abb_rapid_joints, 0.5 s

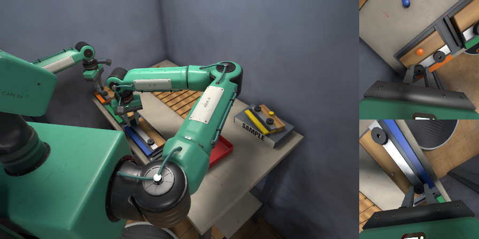R joints 94 18 -92 112 -87 88 -113, 456 18 56, 0 0 -100, -45 89 0, 27. L joints 89 42 -86 80 89 -93 -50, 687 295 52, -1 0 -100, -100 -4 1, 26. Torso joints 545. Base. Camera -114 -359 652, 70 21 -68, 21 -97 -9
T_ROB_R: MoveAbsJ [94.2,17.8,-92.0,111.6,-86.6,88.0,-113.2], vmax, fine, tool0;
T_ROB_R: g_MoveTo 26.7;
T_ROB_L: MoveAbsJ [88.8,42.3,-86.1,80.2,88.7,-92.8,-49.8], vmax, fine, tool0;
T_ROB_L: g_MoveTo 26.4;
Set_torso [545.0];
Set_base [0.0,0.0,0.0];

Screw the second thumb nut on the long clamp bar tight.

T_ROB_R: MoveAbsJ [95.7,17.6,-93.7,111.5,-85.8,86.5,-48.4], vmax, fine, tool0;
T_ROB_R: g_MoveTo 18.5;
T_ROB_L: MoveAbsJ [88.9,42.4,-86.4,80.3,88.6,-92.6,4.1], vmax, fine, tool0;
T_ROB_L: g_MoveTo 40.6;
Set_torso [546.1];
Set_base [0.1,-0.1,0.0];
